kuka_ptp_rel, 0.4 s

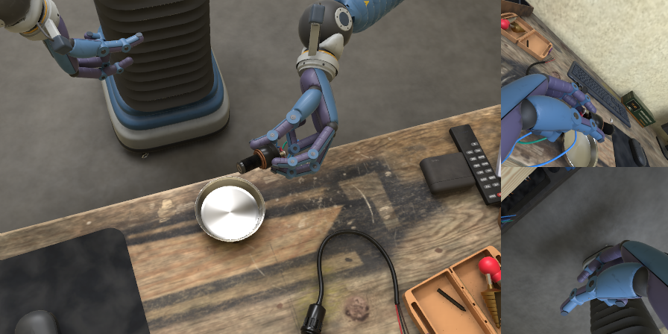R joints 94 54 -68 116 -68 84 -36, 619 -112 981, -16 90 -41, 5 -41 -91, 23, tips 16 14 145, 15 68 142, 6 35 79, -9 32 70. L joints 88 44 -72 105 30 -37 150, 890 42 1026, 39 -91 -9, -89 -41 21, 27, tips 14 -24 146, 24 -64 142, 5 -68 143, -9 -36 57. Torso joints 213. Camera 1209 -129 1658, -42 19 -89, 31 95 6

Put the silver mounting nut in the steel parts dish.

R: PTP_REL {A1 -1.31, A2 -0.61, A3 4.74, A4 0.93, A5 -1.23, A6 2.22, A7 1.54}
R: GRIP(21.7)
L: PTP_REL {A1 4.38, A2 0.24, A3 0.90, A4 0.96, A5 3.32, A6 -2.02, A7 -1.53}
L: GRIP(12.3)
SET_torso({t1 -28.7})
